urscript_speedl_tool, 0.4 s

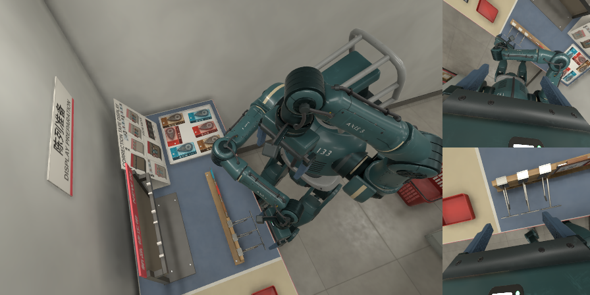R 164 955 229, -28 95 -9, -32 0 95, 105. L 133 483 291, 0 100 0, -64 0 77, 110. Base. Camera 1106, -1 84 55, 100 1 0

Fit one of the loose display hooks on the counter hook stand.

speedl(in_tool([0.056, -0.046, 0.183, -0.01, 0.56, 0.00]), a=5) # right
rq_move(136) # right
speedl(in_tool([0.000, 0.000, 0.000, 0.00, 0.00, 0.00]), a=5) # left
rq_move(0) # left
set_base([0.000, 0.000, 0.000])
